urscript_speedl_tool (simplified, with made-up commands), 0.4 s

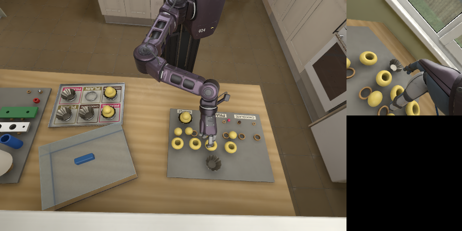R 187 652 277, 0 100 1, 13 1 -99, 80, tips 13 -7 104, 20 86 105, 5 86 105, -8 34 56, -18 33 50. Base. Camera 770, 6 87 48, 100 -7 0

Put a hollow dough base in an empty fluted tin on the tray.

speedl(in_tool([0.217, 0.077, 0.018, 0.00, 0.00, 0.00]), a=5)
rq_move(0)
set_thumb([0.000, 0.000, 0.000])
set_index([0.000, 0.000, 0.000])
set_middle([0.000, 0.000, 0.000])
set_ring([0.000, 0.000, 0.000])
set_little([0.000, 0.000, 0.000])
set_base([0.000, 0.000, 0.000])
